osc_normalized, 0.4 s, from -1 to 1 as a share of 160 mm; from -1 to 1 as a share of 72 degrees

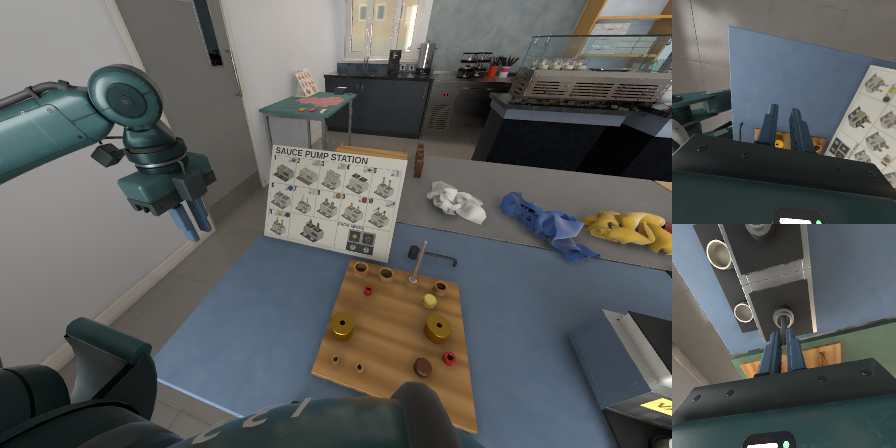R 421 -613 242, 1 0 -100, 100 -4 1, 9. L 327 352 261, 0 0 -100, 100 -4 0, 17. Base. Camera 111 26 518, 74 24 -63, 30 -95 0

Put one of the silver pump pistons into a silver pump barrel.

[0.003, 0.000, -0.231, 0.000, 0.000, 0.000, 1.00, 0.000, 0.000, 0.000, 0.000, 0.000, 0.000, 0.68, 0.000, 0.000, 0.000]
